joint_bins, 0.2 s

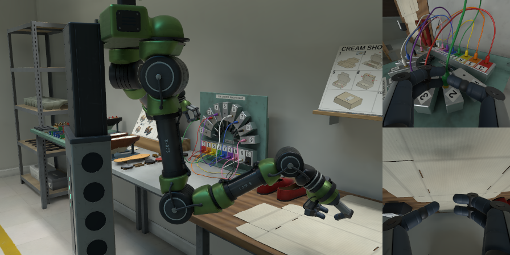R joints 35 0 121 0 -69 -132, 517 -439 124, 55 20 -81, -35 94 0, 23, tips 0 -20 130, 12 20 130, -12 20 130. L joints 52 55 59 15 -106 -118, 577 643 265, 40 -65 -65, -4 69 -72, 3, tips 0 10 126, 12 -10 131, -12 -11 131. Torso joints 597. Base. Camera -255 -1171 564, 40 90 -17, 92 -40 -1

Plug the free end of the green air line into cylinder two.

128 128 128 128 128 128 46 128 128 128 128 128 128 128 128 128 123 129 119 126 132 133 0 128 128 128 128 128 128 128 128 128 128 128 128 128
